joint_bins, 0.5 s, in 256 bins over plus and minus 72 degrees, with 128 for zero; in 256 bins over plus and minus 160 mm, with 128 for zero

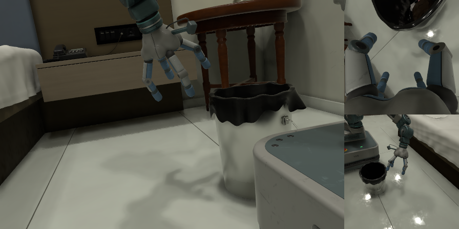R joints 82 -31 53 77 40 43 -87, 234 -631 294, -37 -29 -89, 92 4 -39, 138, tips 0 -89 156, 69 0 161, 0 68 161, -68 0 161. Torso joints 26. Camera 399 126 384, -17 -96 -23, -97 20 -12

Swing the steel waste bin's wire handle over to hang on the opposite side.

118 133 122 120 141 141 117 255 128 126 129 131 128 127 128 131 127 125 128 127 128
